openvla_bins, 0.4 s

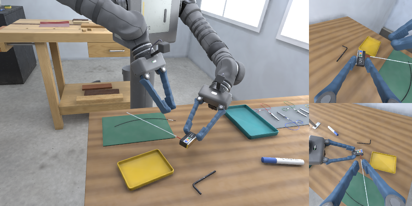R 40 13 614, 41 91 10, -64 36 -68, 10. L 122 91 637, -55 79 -27, -77 -36 52, 28. Camera 476, 6 -86 -51

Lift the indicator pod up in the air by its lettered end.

132 135 127 128 128 128 20 130 109 118 128 128 128 0
